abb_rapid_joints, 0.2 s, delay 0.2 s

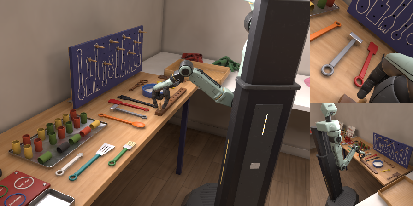R joints -80 -3 127 -12 -89 17, 179 432 56, 0 0 -100, 51 86 0, 12, tips 19 34 149, 20 78 150, 8 52 90, -13 49 80. Torso joints 638. Base. Camera -1281 648 744, 90 -11 -42, -10 -99 5
MoveAbsJ [-80.4,-2.8,127.3,-12.4,-89.5,17.0], vmax, fine, tool0;
g_MoveTo 11.8;
Set_thumb [19.1,34.2,148.8];
Set_index [20.4,78.3,150.4];
Set_middle [7.6,52.0,89.6];
Set_ring [-13.5,48.7,79.7];
Set_torso [637.7];
Set_base [0.0,0.0,0.0];

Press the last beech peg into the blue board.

MoveAbsJ [-80.5,-3.5,126.5,-12.5,-87.8,17.4], vmax, fine, tool0;
g_MoveTo 3.6;
Set_thumb [19.1,39.2,148.8];
Set_index [21.4,72.3,150.4];
Set_middle [7.5,52.1,89.9];
Set_ring [-13.4,48.5,79.5];
Set_base [0.1,0.0,0.0];
